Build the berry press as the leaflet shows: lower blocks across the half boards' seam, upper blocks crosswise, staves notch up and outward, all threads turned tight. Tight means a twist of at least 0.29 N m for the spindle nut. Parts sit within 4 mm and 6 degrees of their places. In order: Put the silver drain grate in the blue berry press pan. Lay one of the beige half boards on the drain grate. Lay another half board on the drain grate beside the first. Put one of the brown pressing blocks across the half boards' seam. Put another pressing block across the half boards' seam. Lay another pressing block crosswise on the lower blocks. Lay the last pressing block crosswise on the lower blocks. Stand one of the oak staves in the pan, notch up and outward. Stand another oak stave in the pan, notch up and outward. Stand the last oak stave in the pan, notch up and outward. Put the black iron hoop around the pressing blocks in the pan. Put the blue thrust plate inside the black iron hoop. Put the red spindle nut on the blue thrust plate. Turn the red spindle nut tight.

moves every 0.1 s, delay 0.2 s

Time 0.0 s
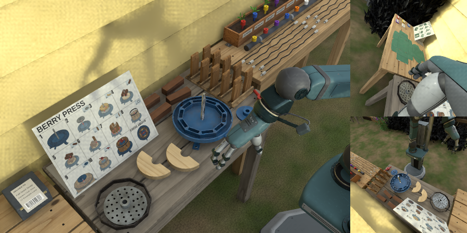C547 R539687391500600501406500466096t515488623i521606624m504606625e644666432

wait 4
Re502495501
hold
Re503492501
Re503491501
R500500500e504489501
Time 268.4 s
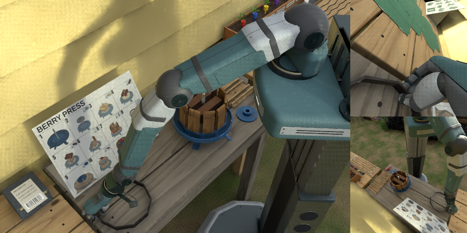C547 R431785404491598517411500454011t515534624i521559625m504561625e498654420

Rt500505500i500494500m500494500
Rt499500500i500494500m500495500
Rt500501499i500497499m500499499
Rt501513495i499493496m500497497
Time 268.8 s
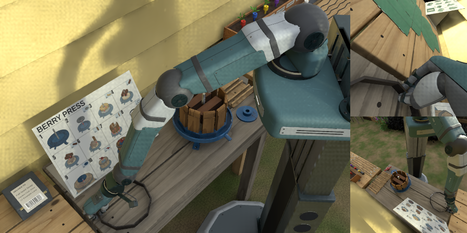C547 R431784404491598517411500454002t515538625i521555626m504554626e498654420

Rt503525490i499487493m501494496
Rt504531485i499482491m501491495
hold
Rt503528486m500490495
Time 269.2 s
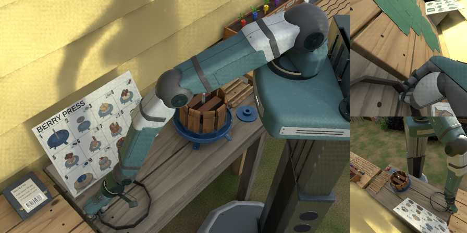C547 R431785404491598517411500454000t516540624i521553625m504554625e498654420

Rt504522491i503485494m500493497
Rt504519492i503487495
R500500500t504523490i501485493
R500499500502499498500t503526488i498484492m501491496
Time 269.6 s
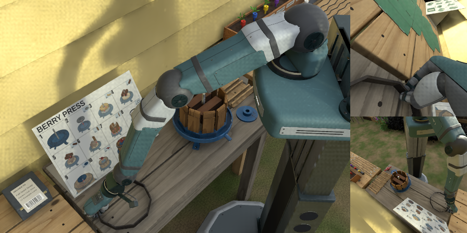C547 R431785404491598517411500454000t515540624i521554625m504554625e498654420

R499496500504497495500t503528486i499481491m501490495
R498492499506494490500t503525488i501483492m501491496
R498489499508492487500t504528486i501481491m500491495
R498487499508491485500i496483492
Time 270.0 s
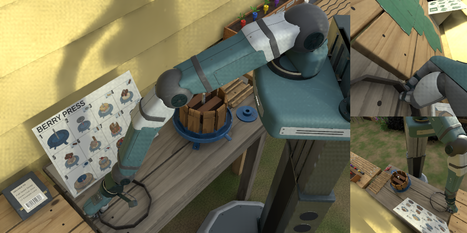C547 R431783404498598522414509450000t517540624i524553625m505553625e498652420

R498487499508491484500t499530485m500494497
R499486500507491485500i498482491
R503484505506492486500
R510478517505495488500
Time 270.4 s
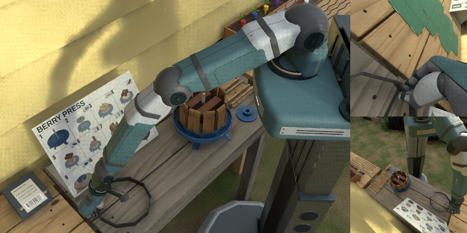C547 R431779404513594532423530443000t517539624i517554625m503552624e498652419

R518472530504499489500
R525467542503503491500
R530464549502505493500
R533463553501507495500t497531485i496483492
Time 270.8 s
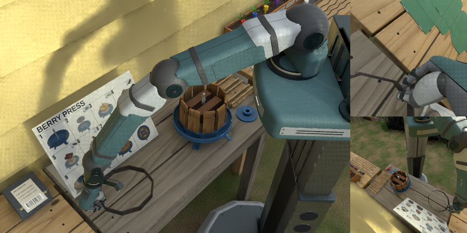C547 R437770412525589539432545442000t519539624i524553625m504552624e493637423

R534464554501508496500
R535465555501510496500
R535466555500511496500i503481491
R535466556500512497500
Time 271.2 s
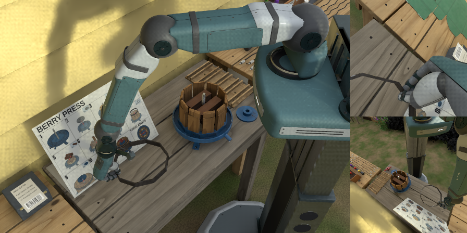C547 R450755433533587537429549449000t516539624i516554625m504553624e490614435

R535468557500513498500
R536470558500514499500
R537473559500515499500
R539477560500516500500t497530485i498483492m501494497
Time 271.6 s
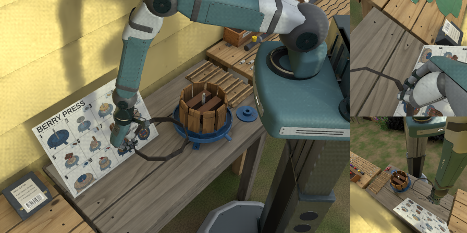C547 R464742455540586531422550462000t518539624i521554625m504552624e495597451

R540481561501518502500
R541485562501519503500
R541489562502519504500i494486494
R541493561503519505500i494489495m500490495
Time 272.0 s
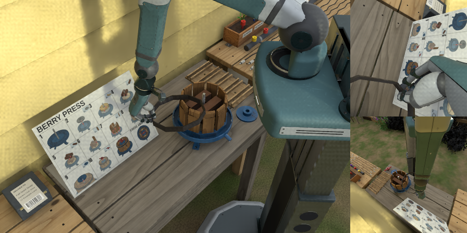C547 R482733480544588520413547486000t515538625i526551624m504555625e504587469

R539496558504518505500t502531485
R533498549503515504500i497486494m501488495
R528498540503512503500
R520498529502509502500t503531484i497484492m501490495
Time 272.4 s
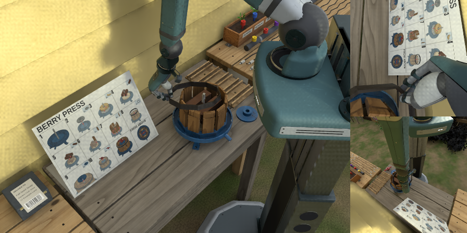C547 R496731501541590513409540510000t514538624i522553625m504555625e514585485

R514499519501505501500
R509499511501502500500
Ri495487494
R503499503500500499500
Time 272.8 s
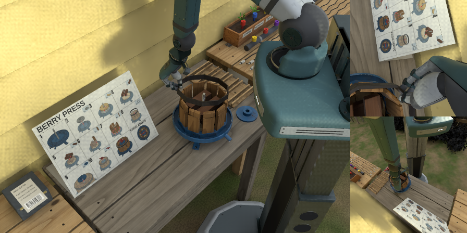C547 R501731509540591512409537519000t514538624i525551624m505554625e519585490

hold
Rt505532485i501484493m500492496
R502500498501496498500
R502501494503492499500i502482492
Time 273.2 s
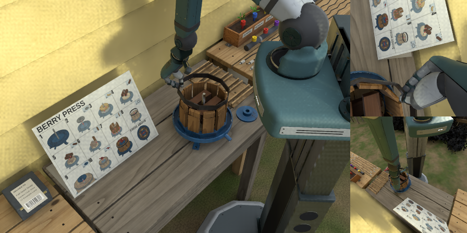C547 R501731509540591512409537519000t514538624i517554625m504553624e519585491

R502501489505489500500
R503502487506487500500
R504503486506485500500t499532484m500495498
R504504486507485500500
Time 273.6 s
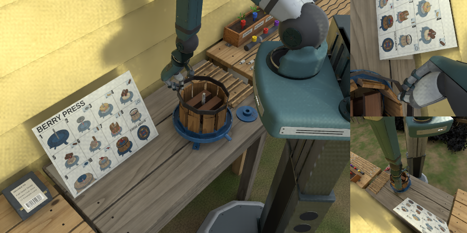C547 R502732506536590523407535508000t517538625i524553625m504552624e517586489

R505505486507485500500
R506505486507485500500
R507505487507486500500
R507505489507487500500
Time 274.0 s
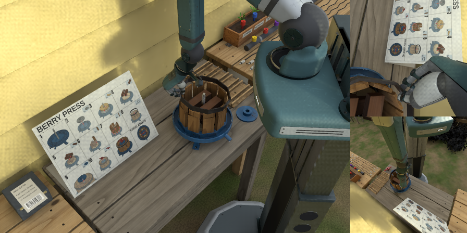C547 R503734500528587540406534491000t517538625i524553625m504552624e513589486

R507505491507489500500
R506504493506491499500
R504502497503495499500
hold
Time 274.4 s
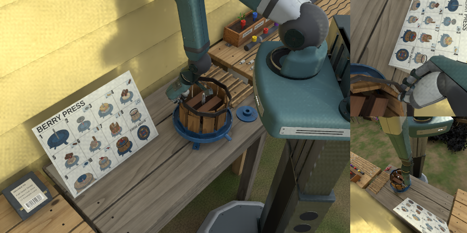C547 R504736496520584551408533480000t517538625i524553625m504552624e510594485

R502499503501500499500
hold
hold
hold
hold
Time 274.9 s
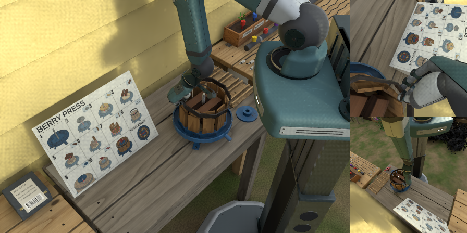C547 R504737495518583553409534478000t517538625i524553625m504552624e509594485

R503499503
R504499504
R504499504
R503499504
hold
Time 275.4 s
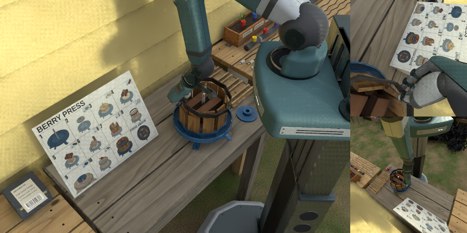C547 R505737495518583553409534478000t517538625i524553625m504552624e509594485

hold
R502500502500497495500
R501501502500494492500
R500501502500492490500
R500502502499491490500
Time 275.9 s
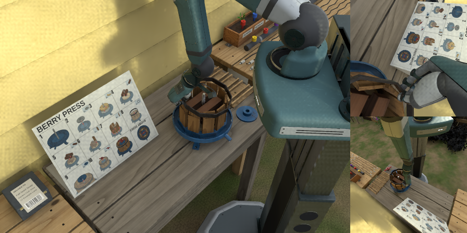C547 R505737495520582553411538474000t517538625i524553625m504552624e509594485

R501502502499491490500
R502501502499492491500t500533484i495482491m501495498
R502500502
hold
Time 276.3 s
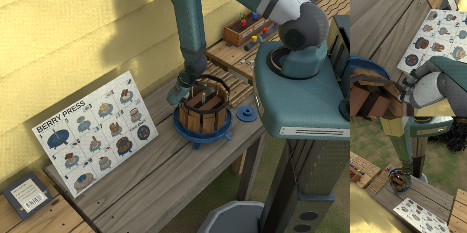C547 R504738495523581554421548462000t517538625i524553625m504552624e509592484

hold
hold
hold
hold
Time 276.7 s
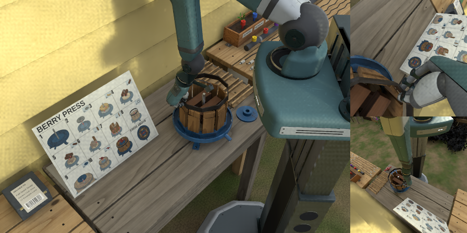C547 R504738495523581554422548461000t517538625i525553625m505553625e509592483

R503499504
hold
hold
Rt501533483i495482491m500495498
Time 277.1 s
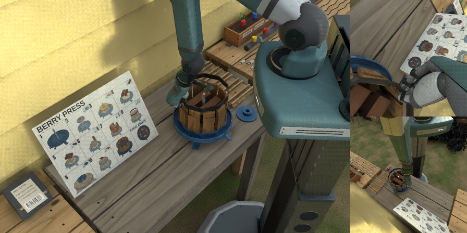C547 R504738495523581554421548461000t517538625i525553625m505553625e509592483

hold
hold
R503500503502502501500
R504501503503504503500
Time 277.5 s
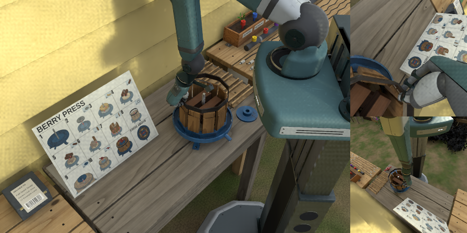C547 R504738495523581554421548461000t517539624i520555625m504552625e509592483

R503502503502503503500
R502502503
R502503503
R502504503
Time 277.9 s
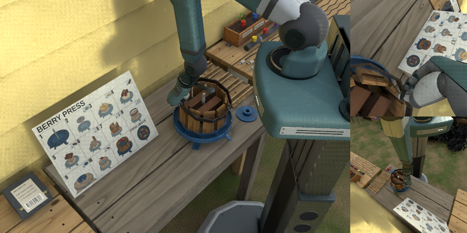C547 R505739495521581555418545465000t518539624i519555625m504551624e509594484

R502504503
R502503502t498532484m500497499
R502502502
hold
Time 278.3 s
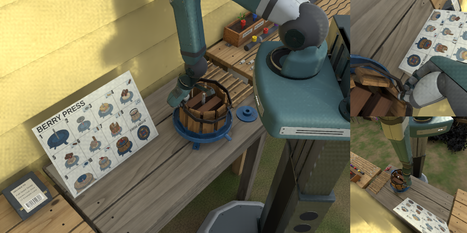C547 R505741496521581555418545465000t518540624i519555625m504551624e508596485

hold
R501495502
R501491502500501499500
R501486503500502499500
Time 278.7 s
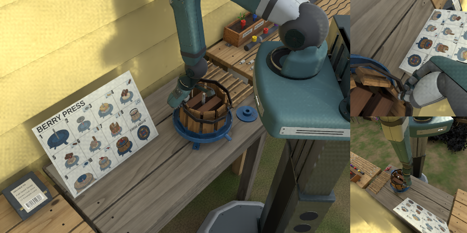C547 R505741496521581555418545465000t518540624i519555625m504551625e509596485

R501482506499504499500t497531483
R500481510498507499500
R500483513497510499500
R499487517496512499500
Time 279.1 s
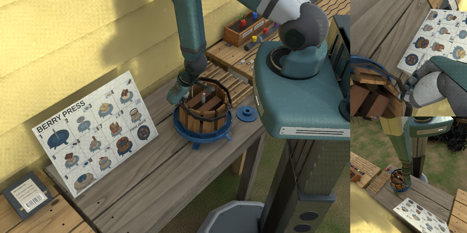C547 R504735497524582552416544469000t517540624i519556625m504552625e511589484

R498491520496515499500
R499496523495517500500
R500499525495518500500
R502501526495519500500t496531484m501496498
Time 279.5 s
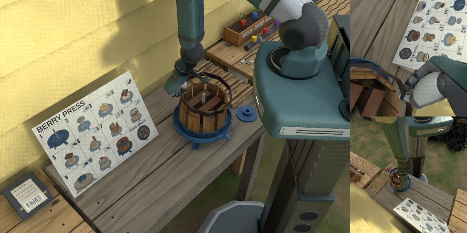C547 R503731502531585542411542481000t517540624i519556625m504552625e515585487

R503502525495519500500
R504503524495519500500
R505503524496518500500
R506503523496518500500
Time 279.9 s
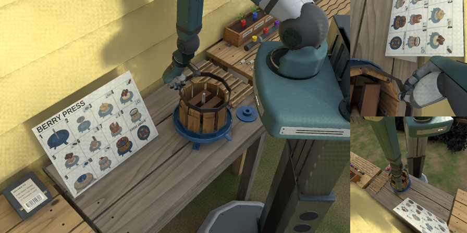C547 R504733512540589523409540506000t516539624i519555625m505553625e519587492

R507504521496518499500
R508504519496517499500
R508503516496515499500
R508503513497513499500
